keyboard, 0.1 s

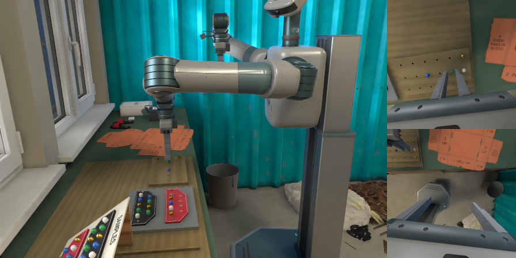R 127 201 1498, 0 100 0, 10 0 99, 128. L -119 483 1196, 1 100 -1, -7 1 100, 24. Base. Camera 537, -1 29 96, 100 3 0

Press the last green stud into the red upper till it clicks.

L> f3
